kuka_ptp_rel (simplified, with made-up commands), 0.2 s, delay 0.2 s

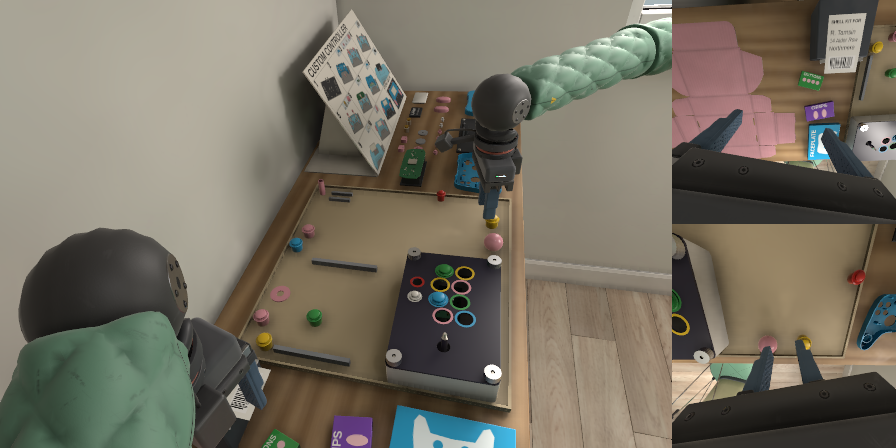R joints 85 54 -83 118 -92 93 34, 681 -227 885, 0 0 -100, 50 -87 0, 32. L joints 106 62 -93 104 100 -98 43, 742 393 1043, 0 0 -100, 0 -100 0, 110. Torso joints 547. Base. Camera 514 460 1447, 46 -61 -65, -84 -52 -11

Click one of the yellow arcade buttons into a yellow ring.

R: PTP_REL {A1 -0.35, A2 0.83, A3 -0.58, A4 -0.01, A5 -0.51, A6 -0.77, A7 -0.81}
L: PTP_REL {A1 0.01, A2 -0.04, A3 0.00, A4 -0.06, A5 0.02, A6 -0.03, A7 -0.02}
